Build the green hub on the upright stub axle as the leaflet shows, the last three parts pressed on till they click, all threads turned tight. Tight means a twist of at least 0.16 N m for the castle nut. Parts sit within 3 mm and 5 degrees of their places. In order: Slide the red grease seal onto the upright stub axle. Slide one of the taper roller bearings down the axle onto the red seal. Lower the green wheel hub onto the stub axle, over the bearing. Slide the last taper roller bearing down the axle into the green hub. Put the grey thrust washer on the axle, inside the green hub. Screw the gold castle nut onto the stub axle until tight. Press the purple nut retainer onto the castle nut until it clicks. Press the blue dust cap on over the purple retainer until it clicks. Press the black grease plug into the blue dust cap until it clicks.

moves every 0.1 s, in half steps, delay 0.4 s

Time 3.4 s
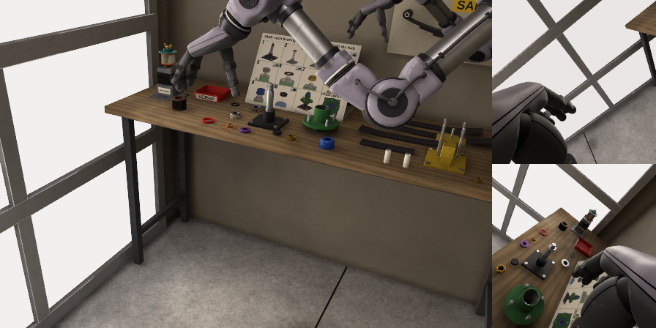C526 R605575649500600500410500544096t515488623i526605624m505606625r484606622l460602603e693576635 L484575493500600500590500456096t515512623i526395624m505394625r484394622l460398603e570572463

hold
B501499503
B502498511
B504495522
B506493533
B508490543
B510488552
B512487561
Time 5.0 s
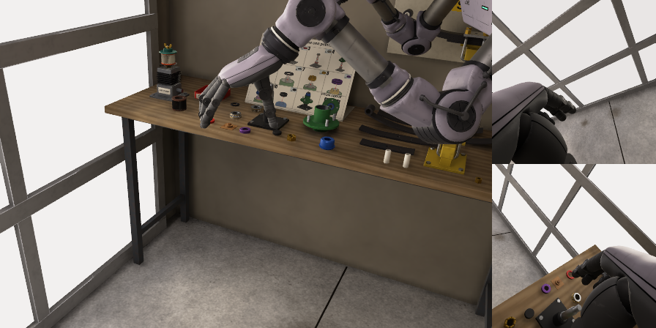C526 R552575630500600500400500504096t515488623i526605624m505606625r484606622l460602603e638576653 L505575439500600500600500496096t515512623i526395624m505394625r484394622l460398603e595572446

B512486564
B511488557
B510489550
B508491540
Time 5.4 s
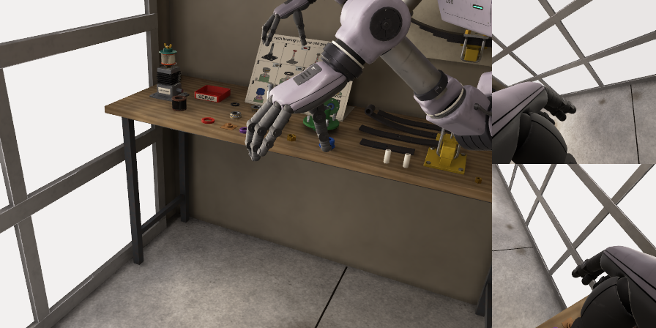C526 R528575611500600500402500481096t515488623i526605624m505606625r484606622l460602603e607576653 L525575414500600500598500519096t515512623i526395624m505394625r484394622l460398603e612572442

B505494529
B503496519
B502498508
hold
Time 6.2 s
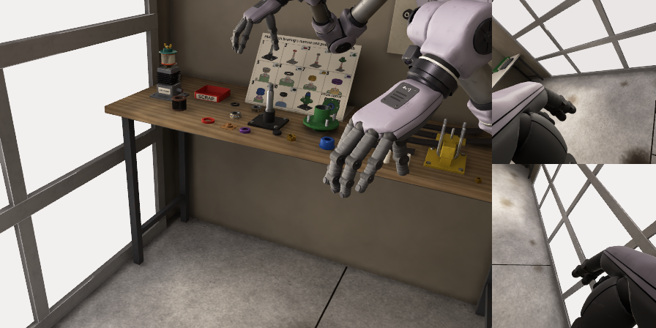C526 R511575592500600500407500463096t515488623i526605624m505606625r484606622l460602603e581576648 L545575398500600500593500537096t515512623i526395624m505394625r484394622l460398603e625572441

Rm500499500
Rm500488501r501494501l500499500
Rm500457488r503467498l504482506
Rm500443464r505439474l510452499
Ri500499500m500459455r504447453l512440473
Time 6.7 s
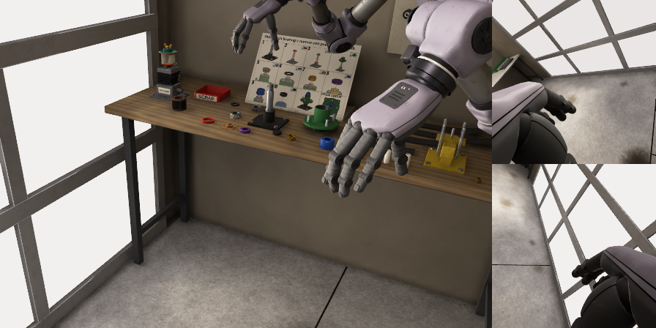C526 R512575592500600500407500463096t515488623i526605624m505606625r484606622l460602603e581576648 L545575398500600500593500537096t515512623i526395624m505394625r484394622l460398603e625572441

Rm500482467r501473451l507460454
Rl502486461
Ri500501500m500498493
Rr500500496l500500494
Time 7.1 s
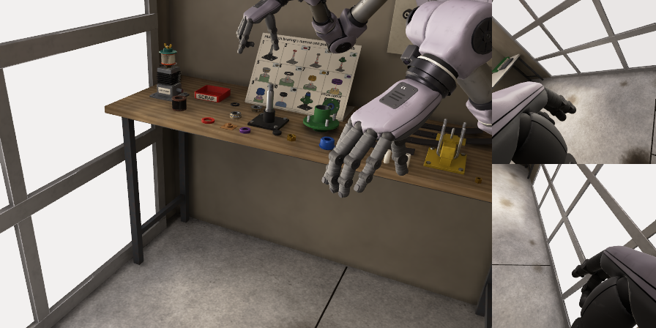C526 R512575592500600500407500463073t515488623i526605625m505548591r489545595l471551600e581576648 L545575398500600500593500537096t515512623i526395624m505394625r484394622l460398603e625572441

R498506504500502500500t500503501i499492501r500500498
R491516515498508500500t500506501i499488501
R482532531494516500500t500509501i499489500
R473552550492526503500t500510501i499491498
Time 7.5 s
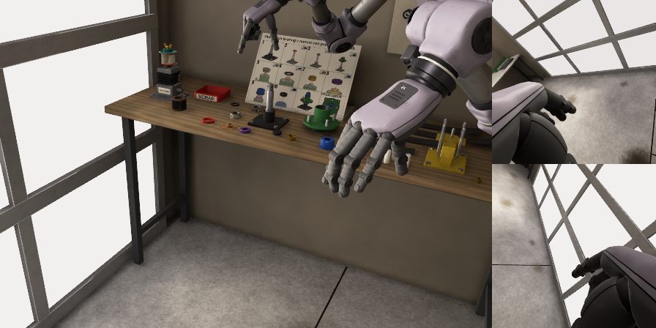C526 R512575592500600500407500463072t515488623i526605624m505543575r489540567l473537561e581576648 L545575398500600500593500537096t515512623i526395624m505394625r484394622l460398603e625572441

R466568563490532503500t500510499i499491493
R462576565488536503500t500511494
R463572567488538503500t500511489i500496493
R463574567488538503500t500504493i500497495
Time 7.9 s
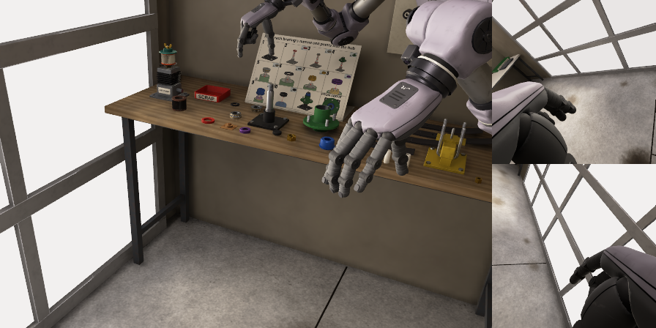C526 R508582598499600497403498474054t515497625i524590625m505543575r489540566l473537560e586568659 L545575398500600500593500537096t515512623i526395624m505394625r484394622l460398603e625572441

R463576569488538505500t500502495i500498498
R463576569490538505500t500504500i500495498m500500499r500500499l500501499
R463576569490536503500t500501499i500500499m500501500r500500501l500501500
R462576565490536503500t500500498i500501499r500500501
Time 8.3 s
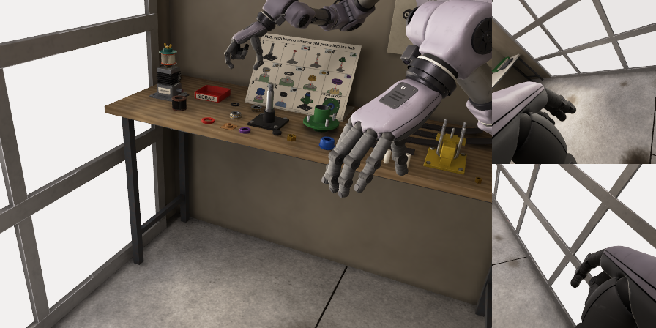C526 R500598612496599489400496501037t515511616i524582616m505543575r489540566l473537560e592561667 L545575398500600500593500537096t515512623i526395624m505394625r484394622l460398603e625572441

R463578569488538503500t500499498
R463576567488538503500
R463576567490538503500
R462576565490538505500r500500499
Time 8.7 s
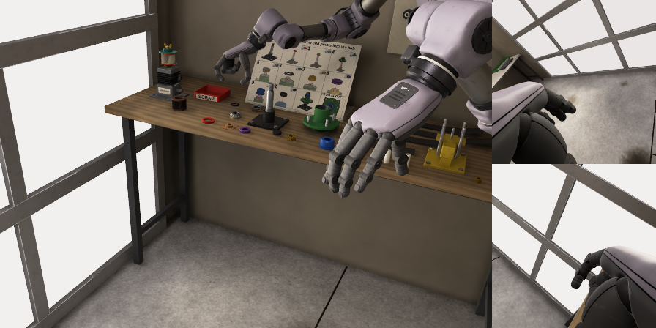C526 R491614627490598483404496528035t515512614i524580614m505544574r489540566l473538559e596569662 L545575398500600500593500537096t515512623i526395624m505394625r484394622l460398603e625572441

R462576565490538505500
R462574565490538503500
R460576565490538503500
R462572561490536503500
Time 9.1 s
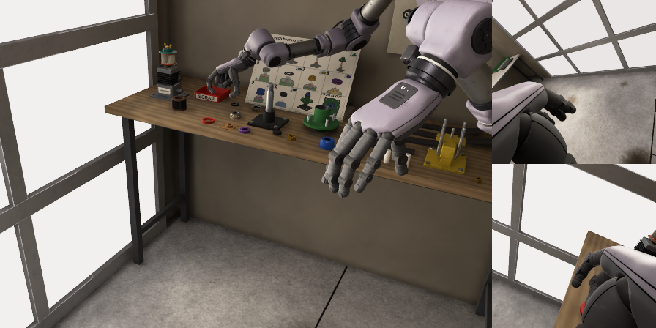C526 R483631642483596478416498554036t515512613i524581614m505544575r489540566l473538559e593577652 L545575397500600500593500537096t515512623i526395624m505394625r484394622l460398603e625572441

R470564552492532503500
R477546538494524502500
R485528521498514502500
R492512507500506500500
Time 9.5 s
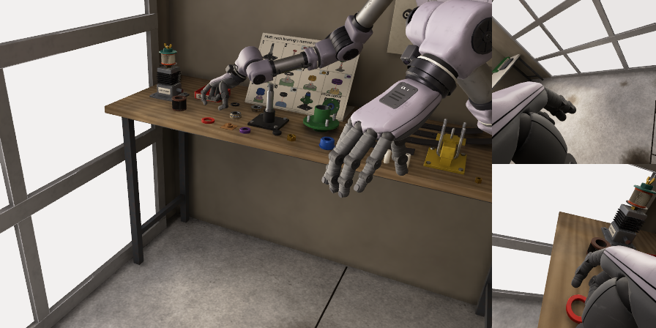C526 R475647656475594475433502575036t515512613i524581614m505544575r489540566l473538559e583581641 L545575398500600500593500537096t515512623i526395624m505394625r484394622l460398603e625572441

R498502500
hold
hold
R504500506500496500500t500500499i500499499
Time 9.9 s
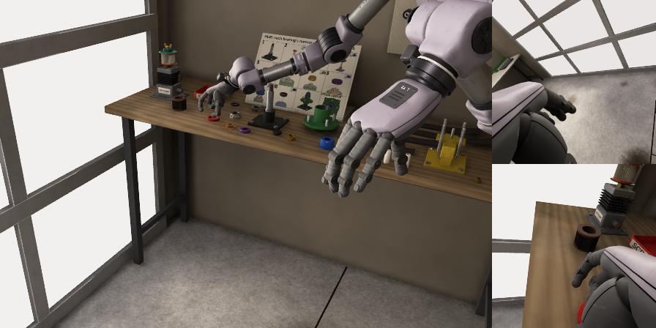C526 R471654662471593476443504582036t515512613i524581614m505544575r489540566l473538559e575581634 L545575398500600500593500537096t515512623i526395624m505394625r484394622l460398603e625572441

R511500515500492500500
R520500533500484500500
R525500544500478500500
R530500550500476500500
R529500546500476500500
